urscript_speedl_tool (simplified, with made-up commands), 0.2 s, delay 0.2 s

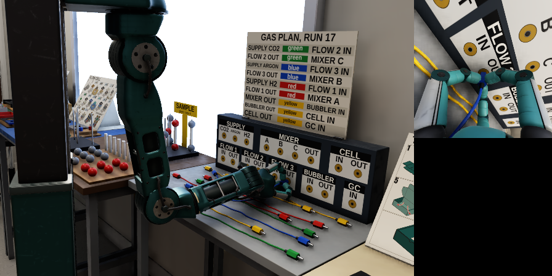R 263 411 1211, 77 11 63, 57 -56 -60, 10, tips 0 -13 135, 11 6 134, -13 7 135. Base. Camera 456, 1 22 98, 100 -3 0

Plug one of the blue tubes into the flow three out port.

speedl(in_tool([0.004, 0.003, 0.013, -0.03, 0.00, 0.00]), a=5)
rq_move(255)
set_thumb([0.000, 0.000, 0.000])
set_index([0.000, 0.000, 0.000])
set_middle([0.000, 0.000, 0.000])
set_base([0.000, 0.000, 0.00])
